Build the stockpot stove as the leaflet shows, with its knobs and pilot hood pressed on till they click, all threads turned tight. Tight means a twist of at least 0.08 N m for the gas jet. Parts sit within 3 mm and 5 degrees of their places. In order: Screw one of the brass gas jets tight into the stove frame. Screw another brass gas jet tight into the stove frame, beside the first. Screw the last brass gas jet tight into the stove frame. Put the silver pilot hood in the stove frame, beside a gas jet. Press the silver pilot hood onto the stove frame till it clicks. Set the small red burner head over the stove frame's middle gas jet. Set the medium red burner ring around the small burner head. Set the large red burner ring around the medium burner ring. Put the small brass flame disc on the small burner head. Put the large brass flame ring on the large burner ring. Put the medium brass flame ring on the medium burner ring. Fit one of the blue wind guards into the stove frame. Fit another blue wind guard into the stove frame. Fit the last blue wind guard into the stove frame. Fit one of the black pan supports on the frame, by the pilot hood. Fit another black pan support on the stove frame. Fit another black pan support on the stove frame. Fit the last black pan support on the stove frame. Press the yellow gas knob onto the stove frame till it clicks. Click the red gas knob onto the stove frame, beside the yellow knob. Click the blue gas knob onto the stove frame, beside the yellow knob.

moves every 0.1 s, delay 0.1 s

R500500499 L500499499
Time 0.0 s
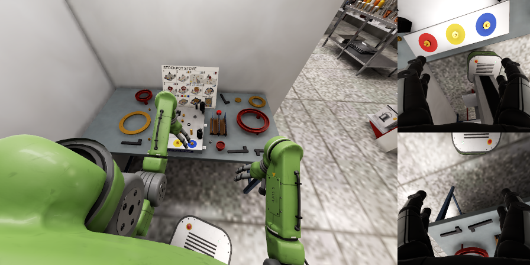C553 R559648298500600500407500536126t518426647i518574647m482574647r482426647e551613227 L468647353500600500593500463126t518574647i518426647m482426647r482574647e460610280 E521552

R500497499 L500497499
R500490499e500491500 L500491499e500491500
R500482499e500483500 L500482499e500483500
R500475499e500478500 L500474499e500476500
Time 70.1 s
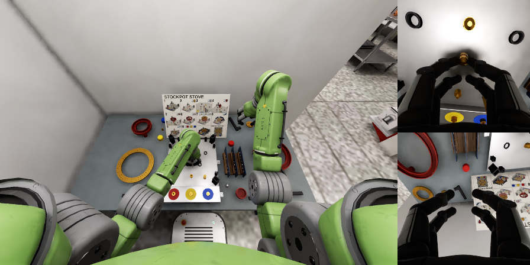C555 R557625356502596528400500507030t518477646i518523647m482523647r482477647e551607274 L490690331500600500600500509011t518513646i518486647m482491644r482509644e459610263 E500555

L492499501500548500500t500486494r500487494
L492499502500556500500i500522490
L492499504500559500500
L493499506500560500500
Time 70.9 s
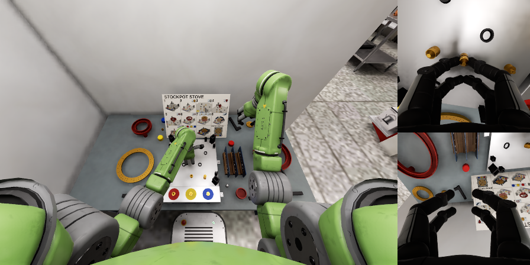C555 R557625356502596528400500507030t518477646i518523647m482523647r482477647e551607274 L485691335500600500511500401010t518513646i518487646m482494643r482506643e458615263 E500555

L503499508500560500500
L504499507500560500500
L506499505501560500500
L507499504501560499500
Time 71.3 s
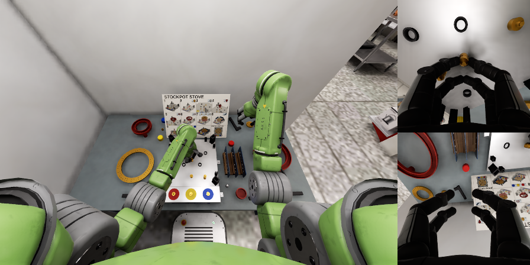C555 R557625356502596528400500507030t518477646i518523647m482523647r482477647e551607274 L486691338500600500432500426010t518513646i518487646m482494643r482506643e459618266 E500555

L508499502500560499500
L509499501500560500500
L509499499500559500500
L509499497500559500500
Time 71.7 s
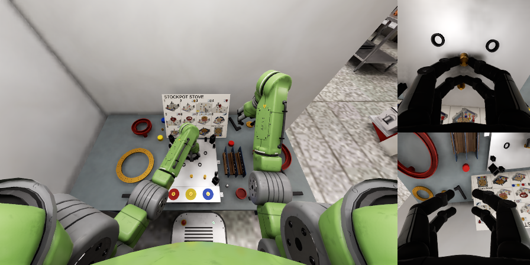C556 R557625356502596528400500507030t518477646i518523647m482523647r482477647e551607274 L489691340500600500400500503010t518513646i518487646m482494643r482506643e460620268 E500555

L508499495500560500500
L507499493500560500500
L506499492500560500500
L504499491500559500500
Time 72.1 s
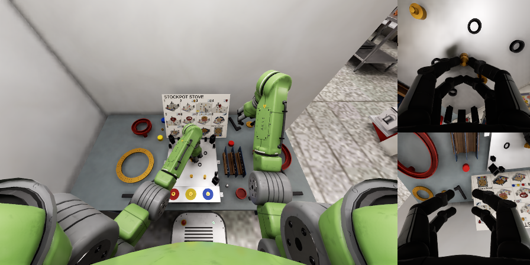C556 R557625356502596528400500507030t518477646i518523647m482523647r482477647e551606274 L492691339500600500428500570010t518513646i518487646m482494643r482506643e461622268 E500555

L502499490500560499500
L500499490500560499500
L498499490500560500500
L497499491500556500500
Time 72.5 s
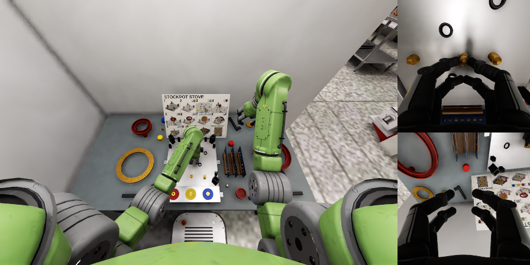C555 R557625356502596528400500507030t518477646i518523647m482523647r482477647e551607274 L494691335500600500505500600010t518513646i518487646m482494643r482506643e460625265 E500555

L497499494500536500500
hold
hold
L499499499500500500500
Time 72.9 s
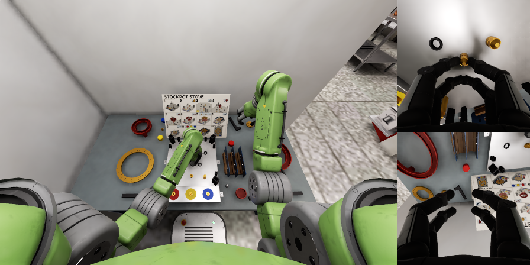C555 R557625356502596528400500507030t518477646i518523647m482523647r482477647e551607274 L493691333500600500555500583010t518513646i518487646m482494643r482506643e460627263 E500555

Li500521491
hold
Lt500489495i500516493m500509496r500491496
L500499499500498500500t500496499i500506498m500503499r500497499
L500499500500494500500t500501500i500499500m500499500r500501500
L500499501500485500500t500501500i500499500m500499500r500501500
L501500503500475500500t500502500i500498500m500498500r500502500
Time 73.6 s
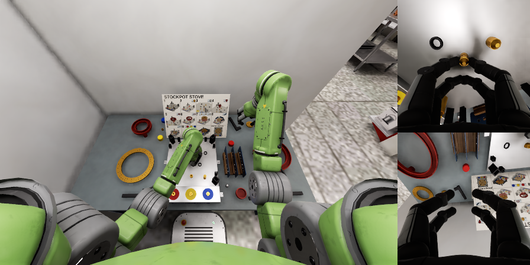C555 R557625356502596528400500507030t518477646i518523647m482523647r482477647e551607274 L493691333500600499553500585012t518514647i518486647m482493643r482507643e460627264 E500555

L501500505500461500500t500502500m500498500r500502500
L501499507500450500500t500504500i500495500m500494501r500506501
L500499508500444500500t500504500m500492502r500508502
L498499507500443501500m500492503r500509503
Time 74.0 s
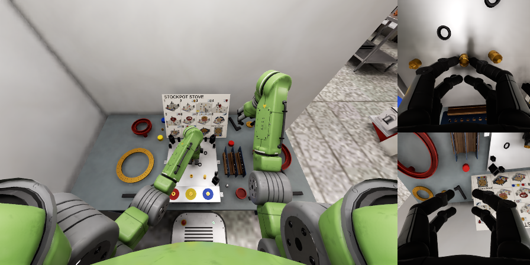C555 R557625356502596528400500507030t518477646i518523647m482523647r482477647e551607274 L493691335500600500514500599016t518517647i518484647m482491643r482509643e460625266 E500555

L496499506500442501500m500493502r500507502
L495499506500443500500
L493500505500443500500
L491500504500443500500r500504501
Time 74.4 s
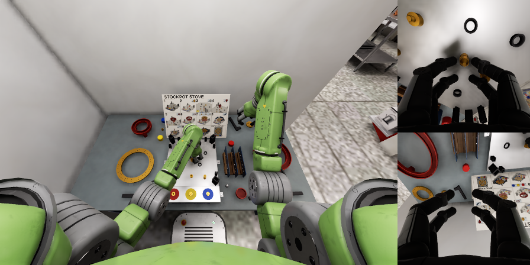C555 R557625356502596528400500507030t518477646i518523647m482523647r482477647e551607274 L492691338500600500437500578024t518520647i518480647m482482646r482518646e461622268 E500555

L490501502500442500500r500505502
L491500501500442500500
L491499498500443500500m500499500r500501500
L491499496500443500500
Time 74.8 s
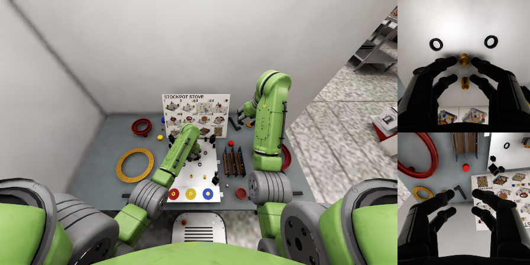C555 R557625356502596528400500507030t518477646i518523647m482523647r482477647e551607274 L489691340500600500400500497024t518520647i518480647m482481646r482520647e460619269 E500555

L492499494500443500500
L493499493500443500500
L492500494500442501500
L494501493499442500500m500500501
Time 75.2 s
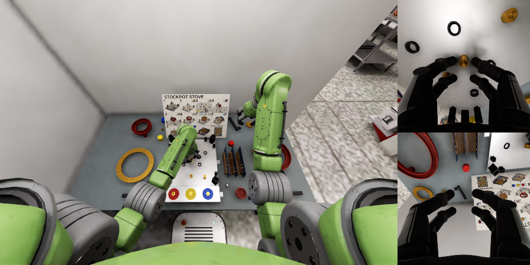C555 R557625356502596528400500507030t518477646i518523647m482523647r482477647e551607274 L486690338500600500433500425024t518520647i518480647m482480646r482520647e458617267 E500555

L497500492500443500500
L499499491500447500500
L500499493500465500500
hold
